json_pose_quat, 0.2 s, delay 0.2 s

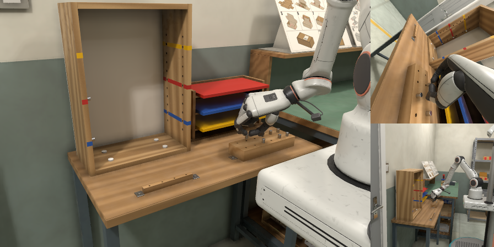R 575 -158 62, 47 5 -88, 34 91 23, 0, tips 24 53 155, 26 79 157, 9 62 100, -14 58 89, -30 56 80. Base. Camera -181 561 480, 80 -49 -35, -52 -85 0
{"arm": {"position": [0.575, -0.158, 0.062], "rotation": [0.233, 0.195, 0.950, 0.073], "gripper": 0.000, "thumb": [0.024, 0.053, 0.155], "index": [0.026, 0.079, 0.157], "middle": [0.009, 0.062, 0.100], "ring": [-0.014, 0.058, 0.089], "little": [-0.030, 0.056, 0.080]}, "base": [0.000, 0.000, 0.000]}

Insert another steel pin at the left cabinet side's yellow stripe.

{"arm": {"position": [0.580, -0.123, 0.106], "rotation": [0.213, 0.243, 0.935, 0.144], "thumb": [0.024, 0.055, 0.154], "index": [0.026, 0.078, 0.156]}}
